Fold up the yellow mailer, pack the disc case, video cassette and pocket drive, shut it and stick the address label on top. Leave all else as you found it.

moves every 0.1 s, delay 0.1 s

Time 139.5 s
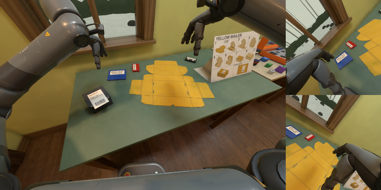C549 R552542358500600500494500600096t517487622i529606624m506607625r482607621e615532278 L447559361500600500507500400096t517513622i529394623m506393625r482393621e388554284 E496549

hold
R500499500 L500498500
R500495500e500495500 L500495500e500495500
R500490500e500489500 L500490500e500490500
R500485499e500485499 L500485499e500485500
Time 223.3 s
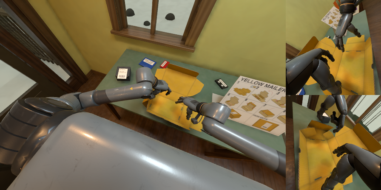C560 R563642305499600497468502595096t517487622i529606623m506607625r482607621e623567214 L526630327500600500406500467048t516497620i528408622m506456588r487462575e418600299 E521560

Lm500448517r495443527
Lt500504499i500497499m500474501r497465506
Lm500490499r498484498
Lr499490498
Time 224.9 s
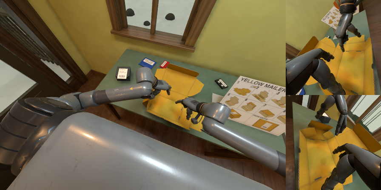C560 R563642305499600497468502595071t517487622i529605623m506544577r487540568e623567214 L526630327500600500406500467096t517513622i529396624m506393625r482393621e418600299 E521560

R506503492501508499500t500508502i499487502 L505504500500509500500t500486502i499508501m500508500r501509500
R513506485503514499500t500511502i499484498 L510508501500516500500t500484501i499511500m500512500r501512500
R517510484503517500500t500511501i499488495 L513510501500519499500t500488500i499511500m500512500r501512500
R519514485503519499500t500510497i499490488 L513510501500520499500t500497500i499509500m500512500r501511500
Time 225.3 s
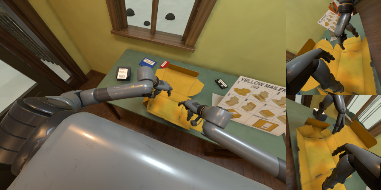C560 R566643302499600499479501598057t517494624i528592625m506544575r487540567e622568208 L529632327500600500402500479081t517500624i528404625m506401625r483401621e419598302 E521560

R520516486503519499500t500510493i499489487 L513510501500520499500t500498500i500504500m500505500r500505500
R520516485503519499500t500511487i500496493 L513510501500520499500i500503500m500505500r500504500
R519515484503519499500t500511486i500497495 L512512501500520500500t500490500m500501500
R518514482504518499500t500506497i500499499 L512515500500520500500t500499500m500502500
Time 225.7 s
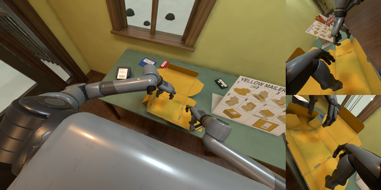C560 R575649295500600504508496600035t517509617i527578611m506544575r487540567e617572197 L534637327501600500401501510067t517495624i527412625m506411625r484411621e425595309 E521560

R517513479504518499500t500507503i499490496m500500497r500500498e487506477 L510523500500516499500t500492500i500505500m500503500r500501500
R515513477503518499500t500502497i500499499m500500499r500500499e487505479 L507531501500511499500t500504500i500501500m500501500
R508513475502515499500t501506495i500496498m500500499r500500499e487505480 L503534501
R502514475501510499500t500495497i500504501m500500502r500500501 L500534500500501500500
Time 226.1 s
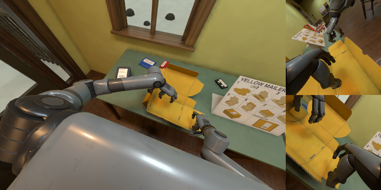C560 R582655287503600508535491593024t517518613i526572608m506544573r487540566e612575187 L539647328502600499406502534058t517489624i527415625m506414625r484413621e432594313 E521560

R499518482501505499500t500496500i500501500m500500501 L499531500
R499521491t499498499i500503501 L500526500
R500520496t500501498 L500522501
R500516497 L500518500
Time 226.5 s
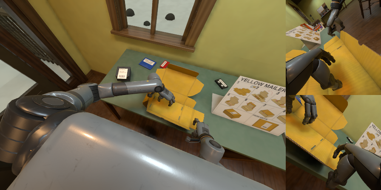C560 R583663279505599510544489589027t517515609i527575609m506544575r487540567e607578181 L539661328501600499406502535063t517493624i527414625m506413625r484413621e435598310 E521560

R500509498 L499510500
R499503499 L499503500
hold
hold
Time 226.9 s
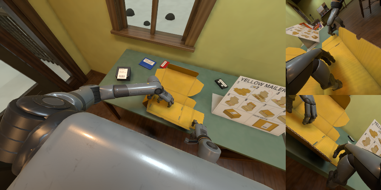C560 R583668278505599510544489589027t517517608i527576609m506544575r487540567e605580180 L539666328501600499406502535064t517493624i527414625m506413625r484413621e436599309 E521560

hold
hold
R501499501 L500499500
L500499501
hold
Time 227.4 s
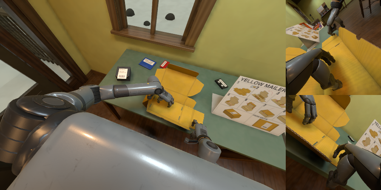C560 R583667278505599510543489589027t517517608i527576609m506544575r487540567e605580180 L539666328501600499406502535064t517493624i527414625m506413625r484413621e436599309 E521560

hold
hold
L500501500
L500504500
L500506499
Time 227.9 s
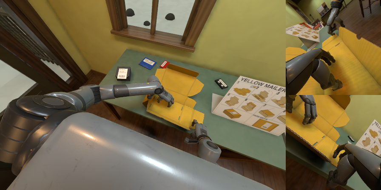C560 R583667278505599510543489589027t517517608i527576609m506544575r487540567e605580180 L539666328501600499406502535064t517493624i527414625m506413625r484413621e436599309 E521560

L500507499
L500507500
L500507500
L499510500
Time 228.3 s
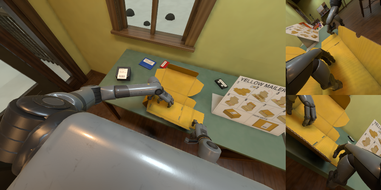C560 R583667278505599510543489589027t517517608i527576609m506544575r487540567e605580181 L539668328501600500406501535065t517495624i527414625m506413625r484413621e437600309 E521560

L499513501t499498500
L498514501
Lt499496500i500499500
Lt499495500
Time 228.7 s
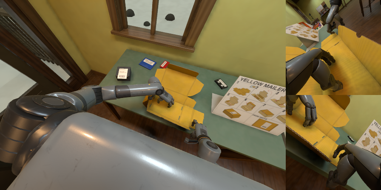C560 R583667279505599510543489589027t517517608i527576609m506544575r487540567e606580181 L540668329501600500406501535066t517496623i527414625m506414624r484413621e438600310 E521560

hold
Lt499494500i500498499
R493500507 L497515501i500498500
R478500517e494520511 L497516501t498493501i500498500m500499501
R479496528 L497517501t498492501
R497488539 L497518501
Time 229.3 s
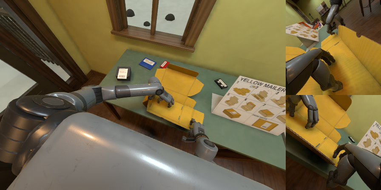C560 R578667282505599510543489589027t517517608i527576609m506544575r487540567e604585184 L540668329501600500406501535067t517496623i527414625m506413624r484413621e438600310 E521560

R504484544 Lt498491501
R496486545e502517534
R484490541 Lt498490500m500498501
R475495533 Lt498489500
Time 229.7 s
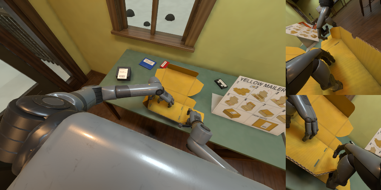C560 R576661299505599510543489589027t517516608i527576609m506544575r487540567e605593196 L540668329501600501406500535066t517497624i527414625m506414624r484413621e438600310 E521560

R469501522
R466507512 Lt498489500
R484508504500499504500 Lt498488500
R519505500502498510500e516483488
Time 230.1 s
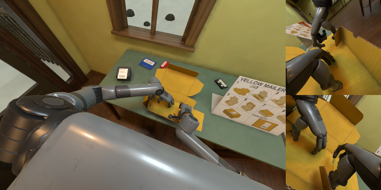C560 R563661308505599510543489589027t516517607i527576609m506544575r487540567e598603206 L540668329501600501406500535066t517496623i527413625m506413624r484413621e438600310 E521560

R546502499503497515500t501500500e531465480 Lt498488500
R558502500504497518500e532457479
R561503501504496520500 Lt498488500
R561505503504495522500 Lt497487500
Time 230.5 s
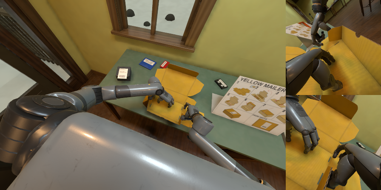C560 R577662308485598514541493591027t518517608i527576609m506544575r487540567e608591200 L540669329501600501406500535066t517495623i527412625m506412624r484413621e438600310 E521560

R557507511504495521500t499500500
R550509525503496516500 Lt497486500i500501500
R539510537502498511500 Lm500500502
R524510546502500508500
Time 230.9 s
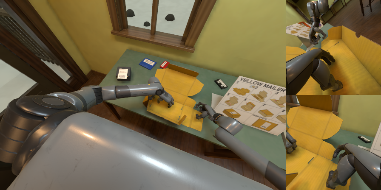C560 R599665312456588517535499594026t517517607i527576609m506544575r487540567e619576207 L540669329501600501406500535066t517495623i527412625m506412624r484413621e438600310 E521560

R503509541504501511500 Lt497485501
R482506525506500518500
R471502500506500517500 Lt497484500
R471496475503501509500 Lt498490500i500501500
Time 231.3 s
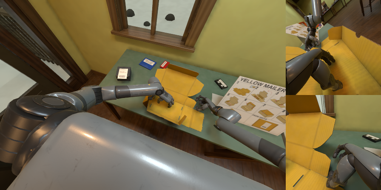C560 R601667327440576523535500594026t517517607i527576609m506544575r487540567e621576226 L540669329501600501406501535066t517495624i527413625m506413625r484413621e438600310 E521560

R469491467 Lt500488500i500506500m500503500
R464487477 Lt500481499i499510500m500505499
R460489492 L497518501t501476498i499511499m500506499
R460495506500499500500 Lt501479499i499507500m500504500
